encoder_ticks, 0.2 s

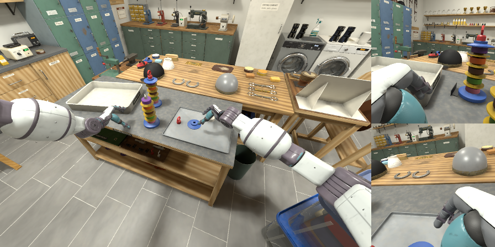R joints 55 41 -52 95 27 -45 90, 819 -138 85, 27 60 -76, 92 -40 1, 51, tips 21 9 153, 22 106 155, 9 54 93. L joints -62 132 29 91 142 31 17, 826 354 95, 44 -50 -75, -89 -38 -27, 119, tips 21 14 152, 30 -130 154, 6 -130 154. Torso joints 528. Base. Head -2 45. Camera 159 -3 687, 71 -3 -70, -4 -100 0
2675,2517,1451,3132,2354,1539,3071,51,21,9,153,22,106,155,9,54,93,1338,3550,2374,3079,3660,2396,2237,119,21,14,152,30,-130,154,6,-130,154,528,0,0,2048,2023,2556

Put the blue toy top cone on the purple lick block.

2675,2517,1451,3131,2355,1540,3071,51,21,9,153,22,105,155,9,55,92,1293,3572,2416,3062,3628,2375,2344,119,21,13,152,30,-130,154,6,-130,154,529,0,0,2048,2023,2556
